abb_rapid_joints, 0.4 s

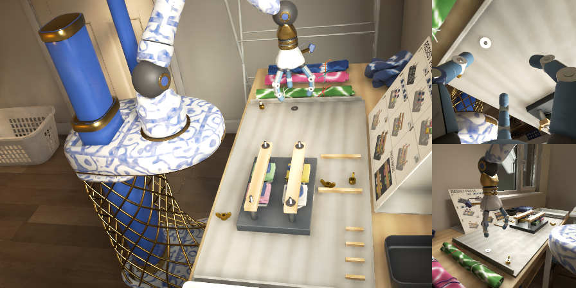R joints -68 35 -47 111 26 48 81, 435 198 104, 3 -9 -100, 29 -95 10, 89, tips 0 -58 147, 44 25 147, -43 25 147. Torso joints 520. Base. Camera 604 -1027 830, -29 76 -58, 96 23 -18
MoveAbsJ [-68.2,34.8,-47.3,110.9,26.3,47.7,81.1], vmax, fine, tool0;
g_MoveTo 89.4;
Set_thumb [0.0,-58.3,147.1];
Set_index [43.6,25.3,146.8];
Set_middle [-42.9,24.6,146.6];
Set_torso [519.7];
Set_base [0.0,0.0,0.0];

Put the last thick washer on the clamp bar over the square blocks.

MoveAbsJ [-61.4,34.3,-36.4,110.9,25.7,42.7,58.5], vmax, fine, tool0;
g_MoveTo 54.9;
Set_thumb [0.0,-43.3,145.2];
Set_index [26.4,15.2,132.8];
Set_middle [-25.1,14.6,132.7];
Set_base [-0.2,-0.1,0.0];
